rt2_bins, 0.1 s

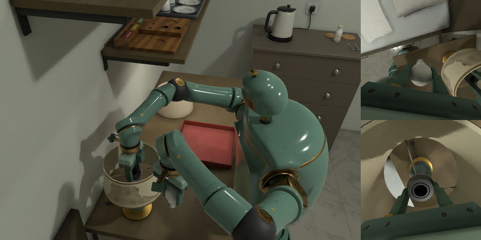R 564 11 224, 0 0 -100, -35 -94 0, 56. L 427 204 325, 0 0 -100, 72 -69 0, 43. Base. Camera 450 787 1083, -6 -78 -62, -100 6 1

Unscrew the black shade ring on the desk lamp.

0 129 128 128 127 128 126 100 128 128 128 128 128 128 172 128 128 128
